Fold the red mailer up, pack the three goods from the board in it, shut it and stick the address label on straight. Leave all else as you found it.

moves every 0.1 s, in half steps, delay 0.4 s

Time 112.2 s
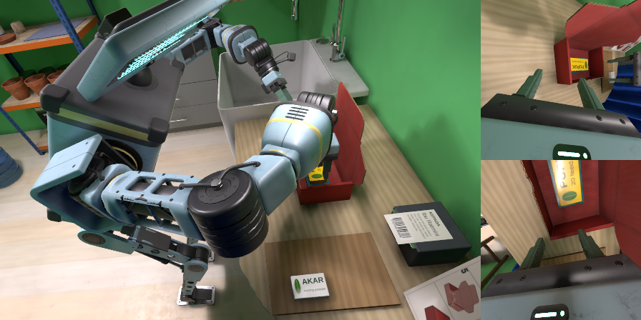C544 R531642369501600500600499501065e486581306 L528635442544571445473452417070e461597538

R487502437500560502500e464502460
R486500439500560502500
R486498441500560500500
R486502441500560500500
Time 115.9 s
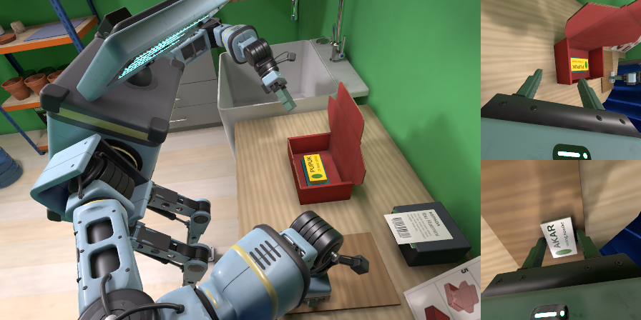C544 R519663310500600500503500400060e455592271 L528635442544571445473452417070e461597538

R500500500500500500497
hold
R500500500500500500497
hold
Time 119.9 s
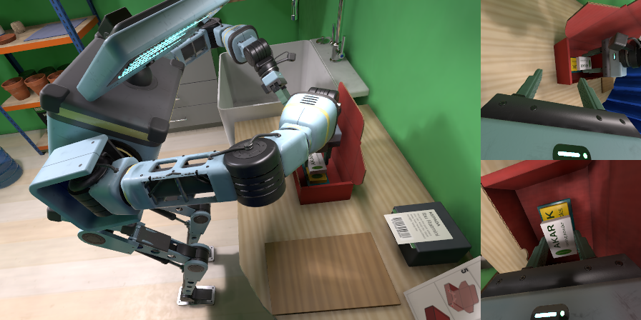C544 R540656396499600500600501502049e497589334 L528635442544571445473452417070e461597538

R500502500500500500516
hold
hold
hold
R500486500
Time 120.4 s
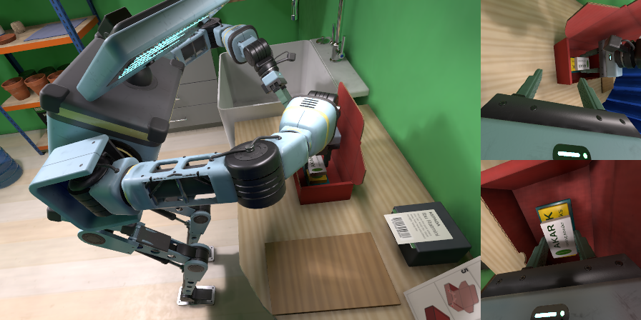C544 R540658396500600500600500502050e497590334 L528635442544571445473452417070e461597538

R500462500
R497442495
R494434490e491462487
R483440475e487460470
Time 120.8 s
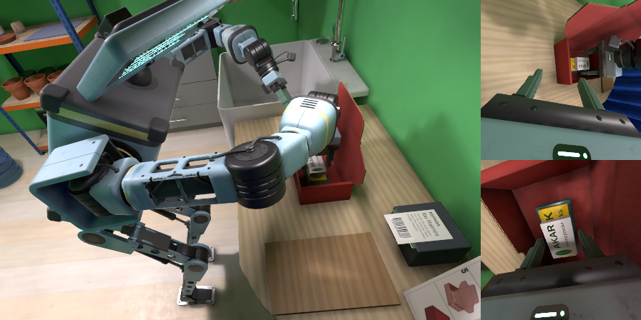C544 R540658396500600500600500502065e497590334 L528635442544571445473452417070e461597538

R468456453500500498500e481466442
R468470430510494494500
R480478413521484489500
R496482408533476483503 L506498499501508494500
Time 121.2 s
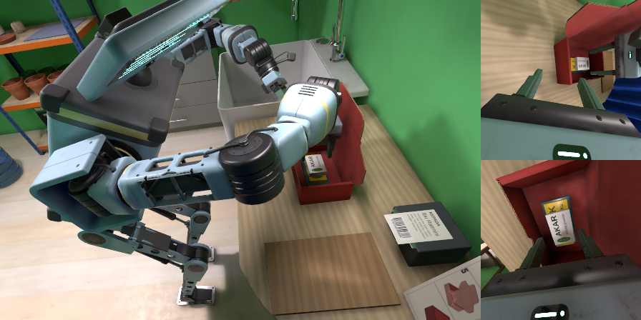C544 R539645395500600500600500502065e496584332 L528635442544571445473452417070e461597538

R505486411542472481500e431538360 L514496503506522485500
R513488415544470480500e422542374 L523496508510534476500
R515488413545468478500 L527494509511544470500
R518488420546474480500 L529494509512548468500
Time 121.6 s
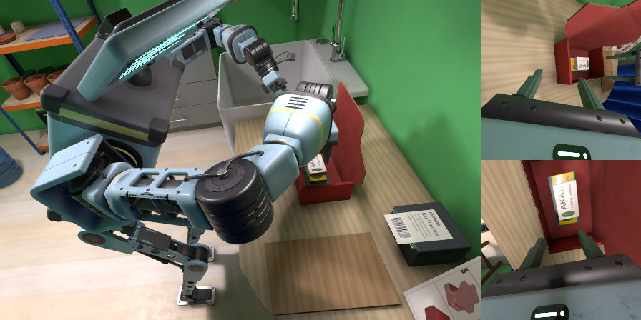C544 R533639379506599511599493509065e490581313 L528635442544571444472452417070e461597538

R525484430546484489500 L531492510512550466500
R537482449543498502503 L535494509511550464500
R552484472539516518500 L539496508511550464500
R562484490536528529500e528512521 L551496500508548467500
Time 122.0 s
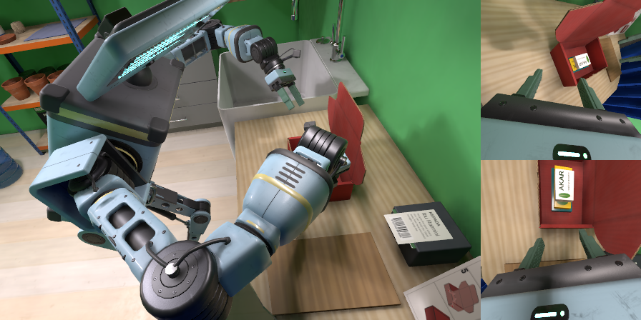C544 R535636361515588545592472525068e474590286 L533634444540567437443465426070e461599538

R566484500535532535500e534508529 L572492493504548468500
R562486501531530532500 L577492488501544471500
R554490499526526529500 L567494488499534479500
R537490499518520519500 L546496491497520485500e538506456
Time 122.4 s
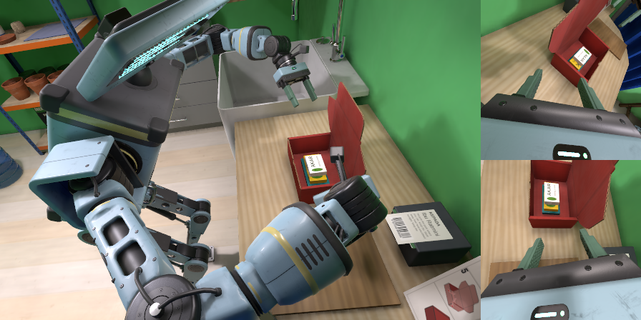C544 R544633351514571569595470511071e467599279 L541632445531562428413488452070e464603536

L519498497499508494500
R501498502502502500500
R500500500
hold
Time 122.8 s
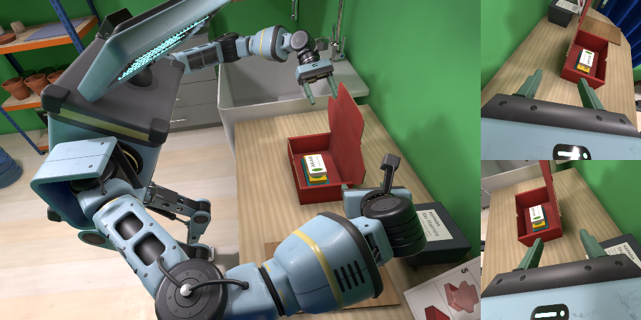C544 R557630351515558580599493486071e474601285 L555631442519557420402504480070e476609523

hold
hold
hold
hold
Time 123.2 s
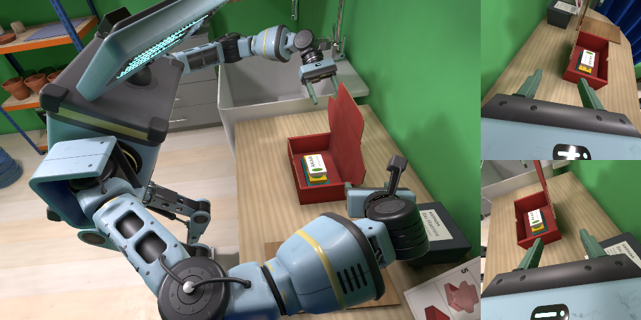C544 R558630351516556581599494484071e475601286 L556630442518557420402505482070e477609521

hold
L498500500
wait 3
R493502521500498500496 L489502487500498500500
R488502542500498500481 L479500470500498498490
R490500559 L483500453500498500500
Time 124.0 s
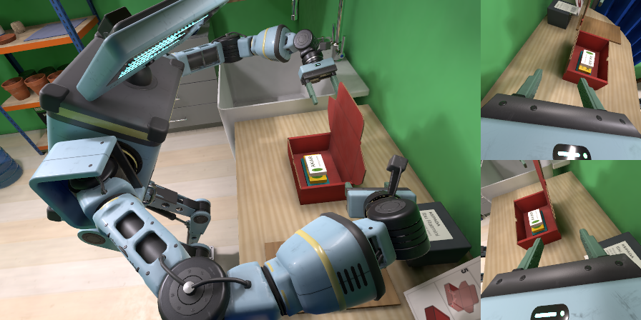C544 R558630351516556581599494484071e475601286 L556630442518557420402505481070e477608521

R499498564500502500475 L496500441498498500478
R503500556500506500500 L500500442498498500500
R501500539500512500472e502488500 L500500457500494500475e512490486
R497500520502530500500e480480479 L497500470500484500500e499482504
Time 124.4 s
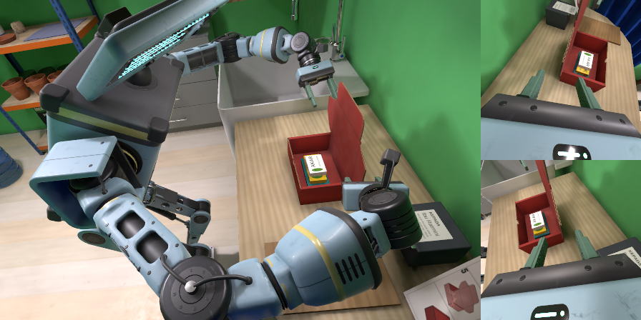C544 R556630357516556581599494485052e475601286 L553630438520557420402506480060e477609522

R494500509502544500494 L495498480498476500484
R493500502502546500500 L495498488498468500500
R495500503502544500497 L495498495498464501500e487456519
R497500503502540500500 L495500495496464501500
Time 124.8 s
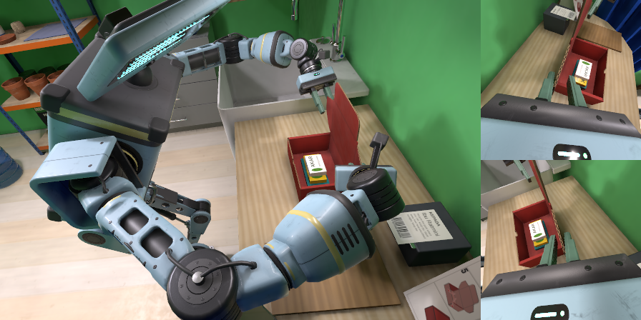C544 R557630367522556580597494478010e477601288 L553631427523556421403506476021e479608518

R497500503502534500506e491442502 L495500497496470501497
R500500502502530500500 L495500497498476501508
R498502501502526500500 L498500500500476502500e500494498
R497504503501524502500 L497502497500476502500
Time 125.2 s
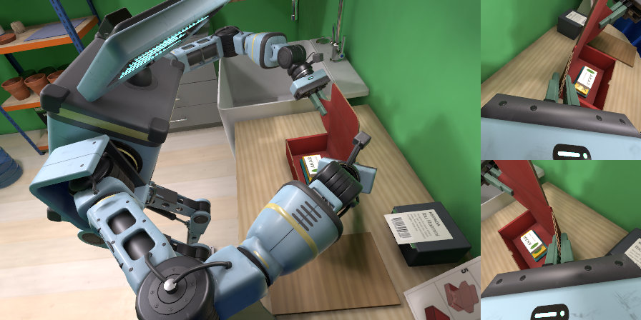C544 R555630368547555569585495447003e471594282 L552631425541556428412505454010e477602522

R497502503501526502497e502514499 L497502497498474500500
R499502504502534500500e507544496 L497502495498470500500
R500500500502544499505e513552499 L499502496498464501500
R502500500504548499500 L499502494498458501500
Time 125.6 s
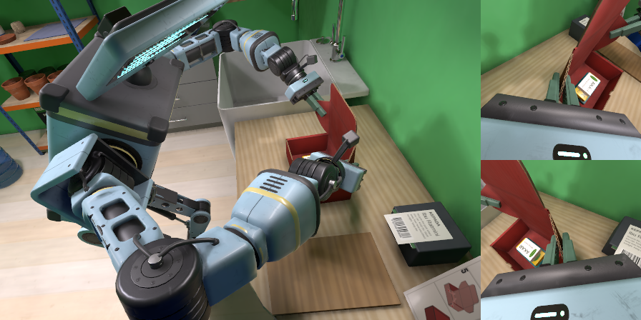C544 R554630369560554559572496431009e469583283 L551631425554555437422505437008e476597523

R501500504504556501500 L499502494496448501500
R501498506504560501500 L499500494496444499500
R500498508504562499500 L499500494496444499500
R498500508504560499500 L500502492496442501500e541502424
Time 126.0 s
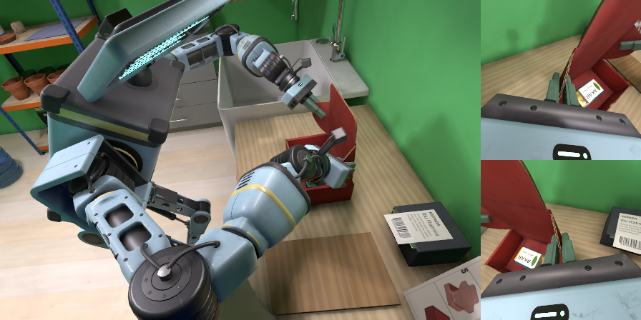C544 R554630370573553542552497414009e470589283 L551631424568554450439504421008e478600521

R498502508504552501500 L500502492496442501500
R499502506502538500500 L500502492498446501500
R498502501500522502500 L500504492498452501500
L499504494500466502500
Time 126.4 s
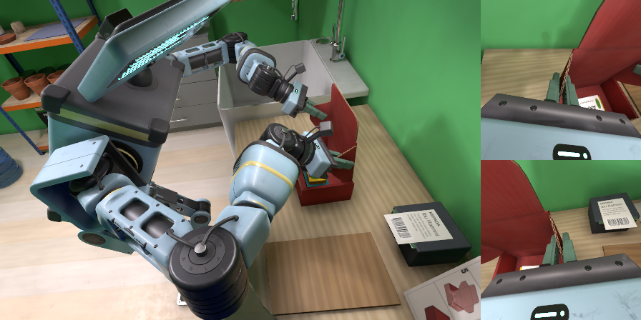C544 R554630371585552510512500401009e480592292 L550631423583552480475501403008e484604511

L499502498500482502500
R498500500500494500505 L498502501500500500506
R497500497498480500500 L495502505502520500500e490494531
R492502492498464500510 L490502508504536501509
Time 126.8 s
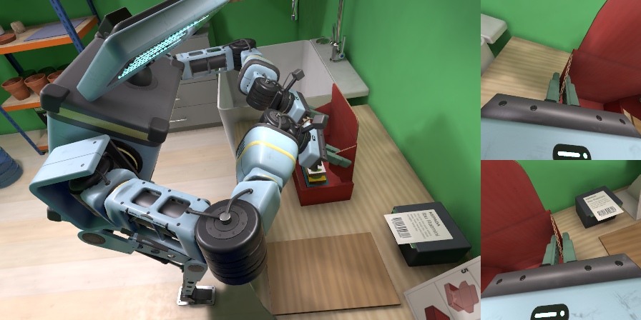C544 R553630372585553491489501401009e487592303 L550630421585552510512499401008e491605494

R488502489498452500500 L485500509504546499500
R482504481496448501504e435500420 L480502514504552499504e461496591
R476502472496446501500e427496420 L473500524502554500500e449492599
R468500461496446499500e417498420 L464500537502554500500e435492606
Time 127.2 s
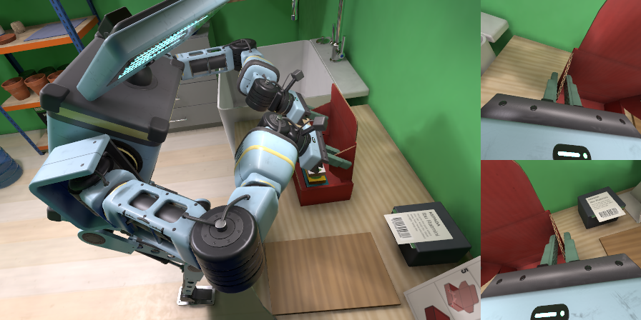C544 R553630371585552499499500400021e486592300 L549631422585552506507500400021e491605494

R463500456498446500500 L459500543504554499500
R470502456498450500506 L465500543502550499506
R488498464500458498500e446482468 L485498535499540498500
R504496474503466497509e469478484 L504498528497532497509
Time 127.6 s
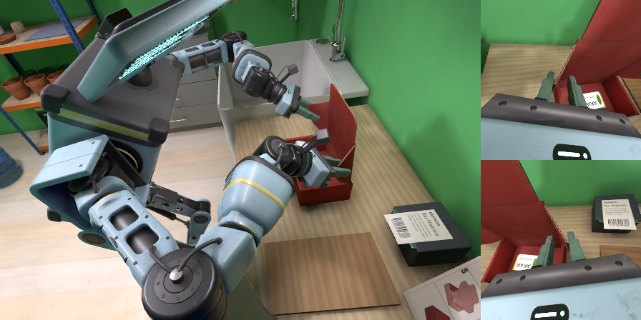C544 R548631366579553530537497407027e473593284 L545631426581553475469502405027e484604512

R517496480505474495500e489492495 L515496522497526495500
R523496483505478495500e497506497 L520496519495522495500
R524494485505478495500e504520501 L523492516495522495500e487476509
R524494485505478495500 L522496518495522495500e493472504
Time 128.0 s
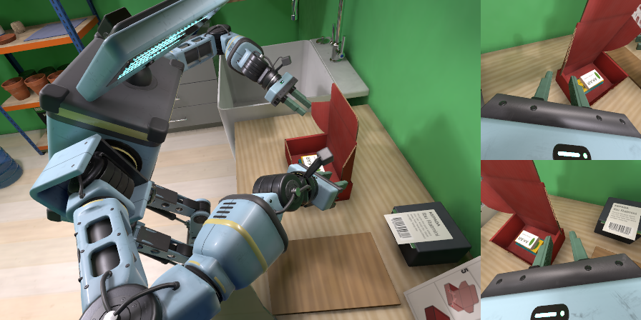C544 R543630358566552554565497424040e457591272 L539631434569552450439503421040e469602531

R524494485505480495508 L524492518496520493508e493476504
R522494487506480493500e511538505 L524494518496518493500e498492501
R521494491506480493500e515540508 L523494516495516495500e500514502
R519498488505480495500e518536511 L523498516497516495500e502538500
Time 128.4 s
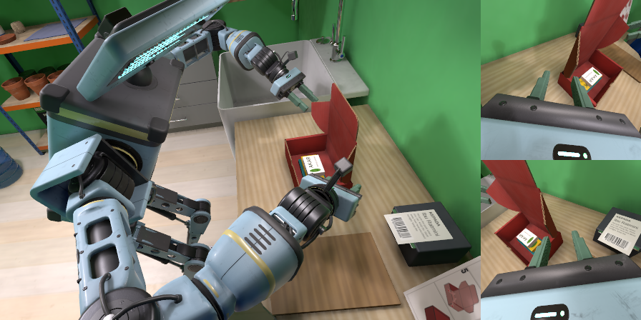C544 R548629354558548566576497436042e455592272 L544630438561548436426503432042e464599535

R521492489505480495511e521526513 L523494516497518495511e502550499
R527494500503478497500 L526496504497522495500
R533496518501474496509 L534498486499526496509
R536496529500474498500 L537498474500526498500
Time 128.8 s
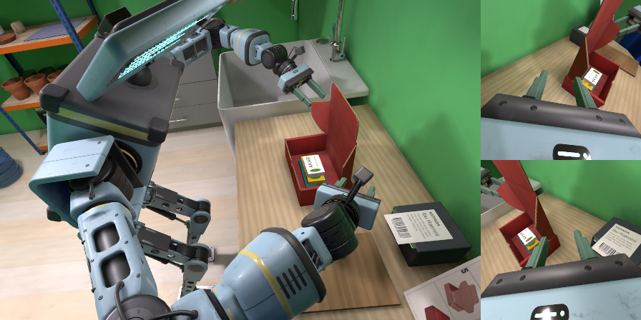C544 R553628351549543576585496447050e458600273 L549629442553543427418504443050e463597536

R531498532500478500500 L534498469502524500500
R519498523500486500500 L522498479500516500500
R506500510500494500500 L508500492500506498500
L500500500
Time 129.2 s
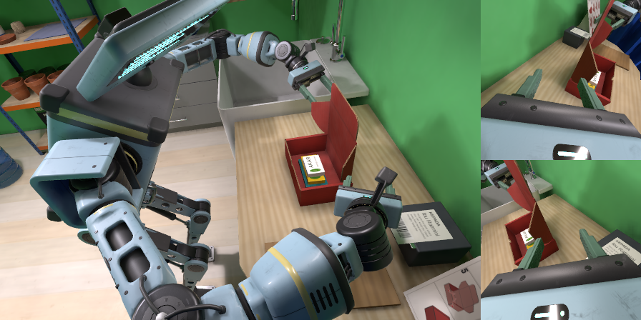C544 R559627352536540584593494463070e466605278 L555628441541540418410505457070e467607532

hold
hold
hold
hold
